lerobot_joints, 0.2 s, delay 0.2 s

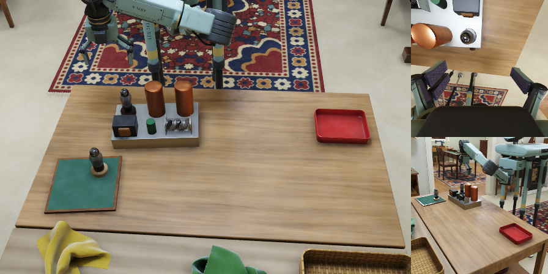R joints -25 112 58 109 57 110 84, 531 -223 213, 0 0 -100, 0 -100 0, 120. Torso joints 549. Base. Camera 1689 29 1081, -69 2 -73, 6 100 -3
{"j1.pos": -25.0, "j2.pos": 112.2, "j3.pos": 58.5, "j4.pos": 108.7, "j5.pos": 56.9, "j6.pos": 109.8, "j7.pos": 84.1, "grip.pos": 100, "t1.pos": 549.1, "forward.pos": 0.0, "left.pos": 0.0, "turn_left.pos": 0.0}

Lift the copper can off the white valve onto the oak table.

{"j1.pos": -25.1, "j2.pos": 112.2, "j3.pos": 58.3, "j4.pos": 108.8, "j5.pos": 56.9, "j6.pos": 109.7, "j7.pos": 84.1, "grip.pos": 100, "t1.pos": 549.2, "forward.pos": -3.1, "left.pos": 2.2, "turn_left.pos": 0.0}
